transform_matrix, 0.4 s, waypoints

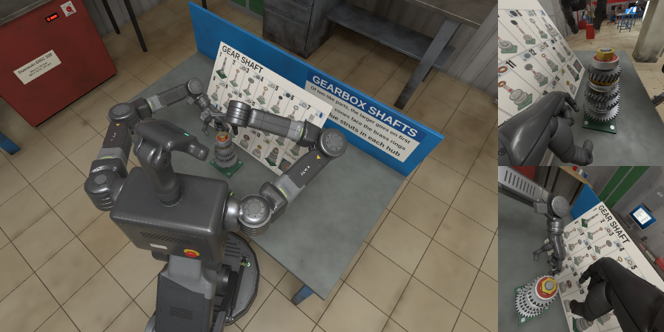R 405 -90 1037, -1 1 -100, 98 18 -1, 21, tips 15 21 124, 15 72 125, 6 43 74, -10 40 66, -21 39 59. L 463 21 876, -51 0 -86, 1 100 -1, 39, tips 16 -10 115, 15 -84 116, 6 -44 74, -10 -40 66, -22 -39 60. Base. Camera -265 -270 1924, 50 10 -86, 18 -98 -1
right matrix: -0.176 0.984 -0.008 0.405 0.984 0.176 0.008 -0.090 0.010 -0.007 -1.000 1.037; gripper: 0.021; thumb: 0.015 0.021 0.124; index: 0.015 0.072 0.125; middle: 0.006 0.043 0.074; ring: -0.010 0.040 0.066; little: -0.021 0.039 0.059
left matrix: -0.860 0.010 -0.510 0.463 0.012 1.000 0.001 0.021 0.510 -0.005 -0.860 0.876; gripper: 0.039; thumb: 0.016 -0.010 0.115; index: 0.015 -0.084 0.116; middle: 0.006 -0.044 0.074; ring: -0.010 -0.040 0.066; little: -0.022 -0.039 0.060
base: 0.000 0.000 0.000

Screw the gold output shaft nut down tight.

right matrix: -0.175 0.985 -0.007 0.438 0.985 0.175 0.008 -0.192 0.009 -0.006 -1.000 1.048; little: -0.022 0.039 0.059
left matrix: -0.860 0.011 -0.510 0.463 0.011 1.000 0.002 0.020 0.510 -0.004 -0.860 0.876; thumb: 0.016 -0.009 0.115; middle: 0.006 -0.043 0.074; little: -0.021 -0.039 0.060
